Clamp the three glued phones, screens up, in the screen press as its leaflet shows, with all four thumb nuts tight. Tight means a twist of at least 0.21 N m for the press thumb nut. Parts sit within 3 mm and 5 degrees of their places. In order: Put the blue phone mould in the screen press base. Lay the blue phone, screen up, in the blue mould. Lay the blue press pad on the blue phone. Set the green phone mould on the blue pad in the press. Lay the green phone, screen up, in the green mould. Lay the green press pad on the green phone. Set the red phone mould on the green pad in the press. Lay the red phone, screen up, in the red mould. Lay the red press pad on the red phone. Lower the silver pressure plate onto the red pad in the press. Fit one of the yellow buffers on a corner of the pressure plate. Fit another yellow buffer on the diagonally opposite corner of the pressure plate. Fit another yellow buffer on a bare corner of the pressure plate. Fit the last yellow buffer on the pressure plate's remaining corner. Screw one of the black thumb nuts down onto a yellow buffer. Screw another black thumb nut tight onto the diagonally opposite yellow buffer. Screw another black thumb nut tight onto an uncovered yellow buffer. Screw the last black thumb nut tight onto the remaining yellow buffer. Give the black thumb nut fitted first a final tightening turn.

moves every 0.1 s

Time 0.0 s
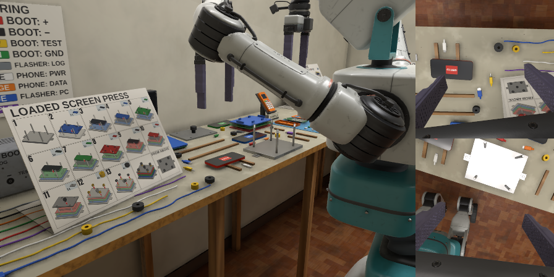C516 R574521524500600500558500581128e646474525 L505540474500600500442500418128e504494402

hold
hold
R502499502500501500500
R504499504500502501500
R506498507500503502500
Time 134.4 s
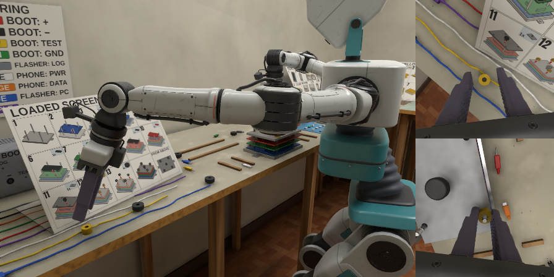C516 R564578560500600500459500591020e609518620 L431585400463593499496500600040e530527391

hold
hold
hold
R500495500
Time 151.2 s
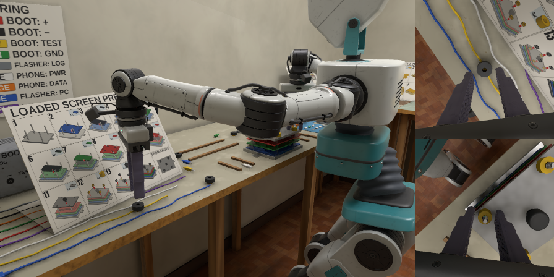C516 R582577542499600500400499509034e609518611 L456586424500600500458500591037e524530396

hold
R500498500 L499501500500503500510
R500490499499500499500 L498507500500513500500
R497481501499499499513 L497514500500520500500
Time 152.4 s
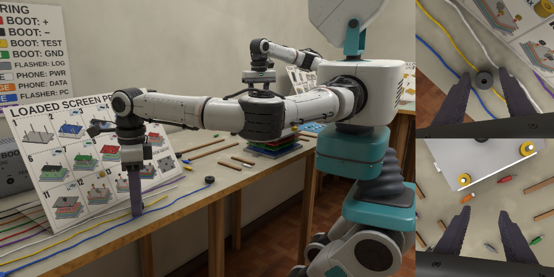C516 R548568572501600499402501478047e610516611 L454596424500600500478500598047e524532396

R453522543501487501500e483513492
R456525540501487501500e482513490
R463528535501489502500e484513491
R472528528501492502500
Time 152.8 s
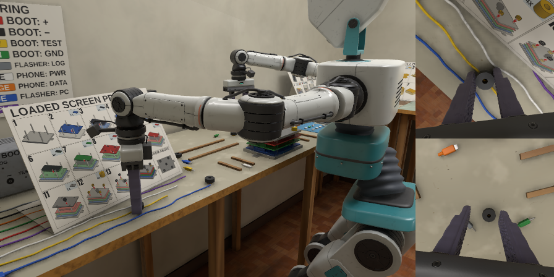C516 R531579589501600499408501461047e603522607 L454596424500600500478500598029e524532396

R483526516501495501500 L500500500500500500494
R491522506501498501500
R496513502
hold
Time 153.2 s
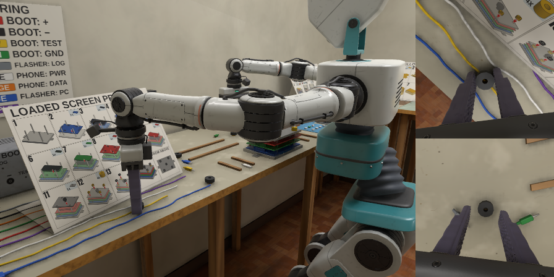C516 R527586592501600499409500458047e600526606 L454596424500600500478500598029e524532396

hold
hold
R499503499500489500500 L501489502
R498508498500479500500 L504477505500499500500
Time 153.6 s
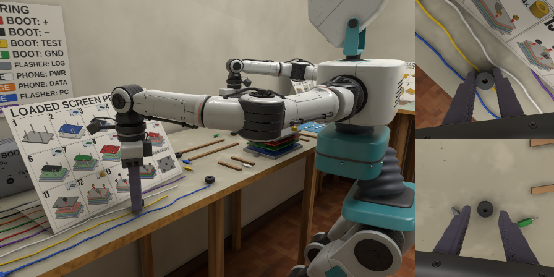C516 R527587591501600500414500448047e600527606 L455593424500600500478500598029e524531396

R499515498500479500500 L512471516500497500500
R500520499500484500500 L522471530500495499500
R500518500500492500500 L532478543500494499500
R500512500 L539486551500493499500
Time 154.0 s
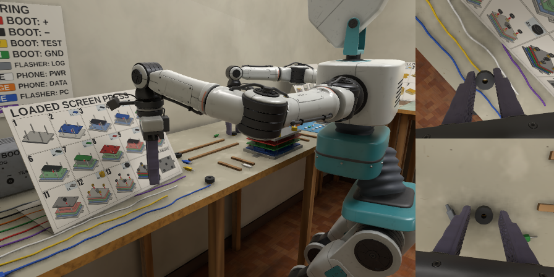C516 R527595591501600500426500433047e600530606 L466582439499600500471500596029e525530395

R500507499 L541491553500492499500
R500504499500500501476 L540493554501491499500
L542494555501491499500e489494514
R500501500500500500500 L544493555501492498500e486492518
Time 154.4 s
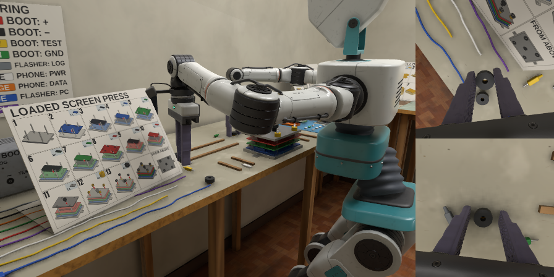C516 R527596591500600500426500433047e600532606 L484579463499600500458500591029e522529399

L543491555501492498500e482490526
L541491556501492499500
L541490557500492499500
L542489558500491499500
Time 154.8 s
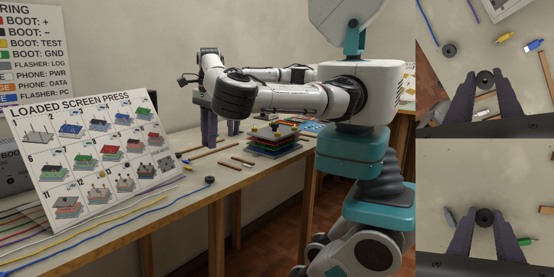C516 R527596591500600500426500433028e600532606 L502574487499600499447500585029e513524413

L544487559501491499500
L546486557501492499500e486481555
L545487554501492499500
L543489553501492499500
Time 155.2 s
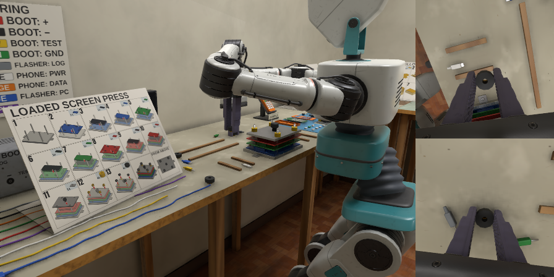C516 R527596591500600500426500433028e600532606 L521569512499600500437500578029e506517437

L541491553501492499500
L540492553501492500500
L537496548501492500500
L532501540501494499500
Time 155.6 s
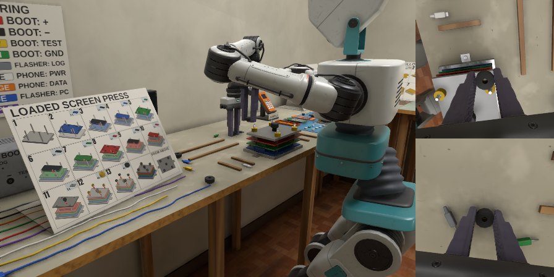C516 R527596591500600500426500433028e600532606 L538566533499600499428500570029e509510463

L522505526501496499500
L512507514
L505507506501499500500
L502505503
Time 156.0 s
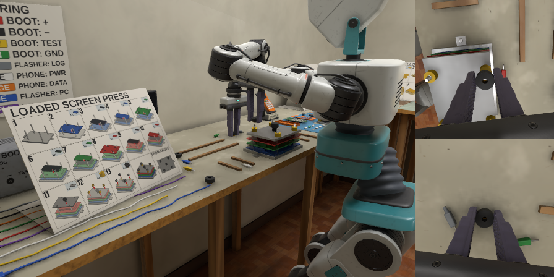C516 R527596591500600500426500433028e600532606 L543569539500600500426500567029e511510472

hold
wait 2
L499501500
L498502499
L498504499
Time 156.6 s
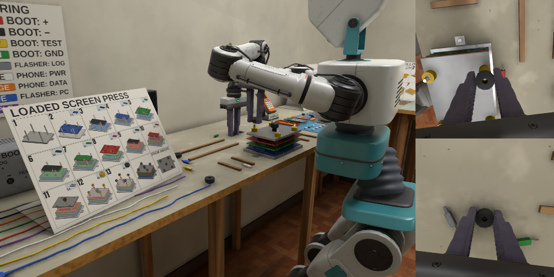C516 R527596591500600500426500433028e600532606 L543569539500600500426500567029e511511472

L499505499
L499505499
L499504500
L500504500
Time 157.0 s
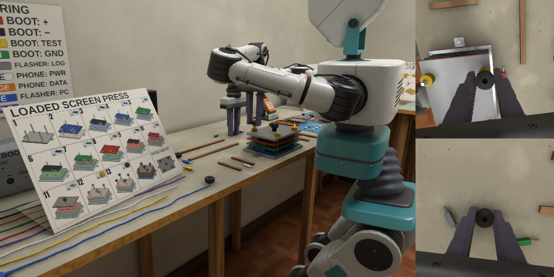C516 R527596591500600500426500433028e600532606 L542571539500600500426500567029e510512471

L500504500
L500504500
L500504500
L500503500
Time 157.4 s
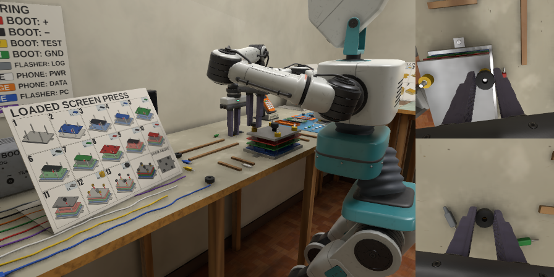C516 R527596591500600500426500433028e600532606 L542573539500600500426500567029e510513472

L500500500
hold
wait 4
L499500500500503500500
L499500501500523500500
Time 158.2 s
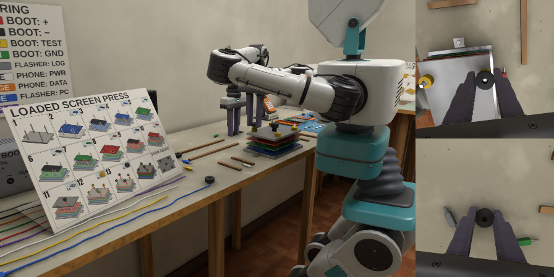C516 R527596591500600500426500433028e600532606 L542573539500600500427500569029e510513471

L499500501500544500500
L499500501500554500500
L499500502500555500500
L499500502500555500500
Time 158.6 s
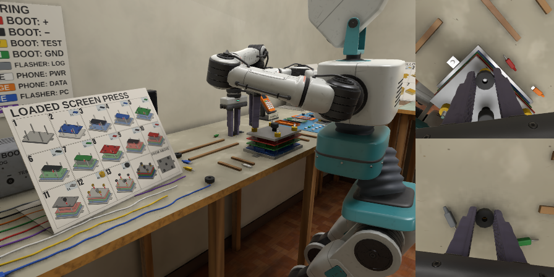C516 R527596591500600500426500433028e600532606 L542573539500600500493500600029e510516473

L500500502500555500500
L500500501500556500500
L501500501500556500500
L501500501500555500500
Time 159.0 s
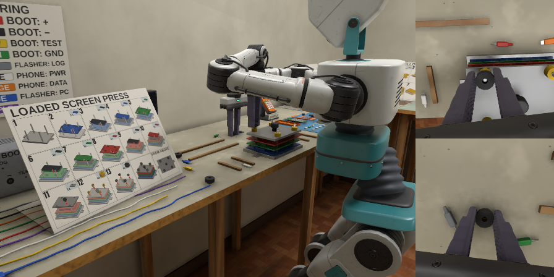C516 R527596591500600500426500433028e600532606 L542573540500600500570500571029e510520474

L501501501500555500500e501497501
L501500501500555500500e501492499
L502500501500556500500
L502500500500556500500
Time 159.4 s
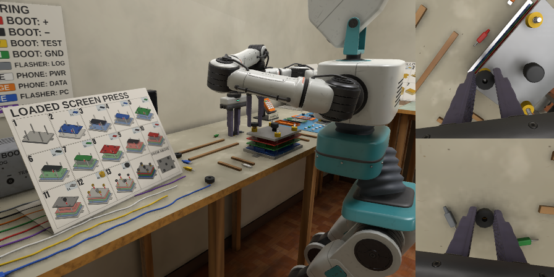C516 R527596591500600500426500433028e600532606 L543573540500600500600500495029e510519474

L502499500500555500500e500502501
L501499500500555500500e501493499
L501499499500556500500
L501499499500556500500
